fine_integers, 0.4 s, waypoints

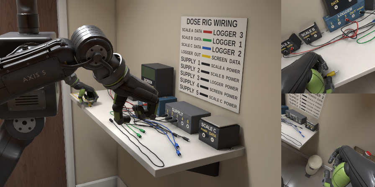R 278 -420 262, 0 23 -97, 96 26 6, 10, tips 18 29 106, 17 65 108, 6 43 74, -10 40 66, -21 39 60. L 233 594 8, 12 -19 -97, -95 -30 -6, 9, tips 18 -30 106, 17 -65 108, 6 -43 74, -10 -40 66, -22 -39 59. Base. Camera 146 -1071 504, 21 94 -25, 98 -22 1
27836,-41970,26228,-18066,-23777,-2809,970,1750,2941,10635,1746,6492,10795,636,4329,7440,-979,4001,6567,-2144,3888,5959,23302,59375,849,24443,-18093,3195,920,1759,-2978,10615,1749,-6459,10797,620,-4336,7412,-978,-3998,6609,-2155,-3928,5950,0,0,0

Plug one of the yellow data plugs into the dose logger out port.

27793,-41954,26244,-18058,-23769,-2819,1016,1732,2974,10655,1767,6485,10710,633,4341,7463,-983,3992,6565,-2098,3907,5942,23292,59239,-465,24460,-18085,3203,911,1755,-2991,10580,1728,-6459,10715,614,-4341,7378,-984,-4042,6592,-2139,-3935,5947,-3,-5,0
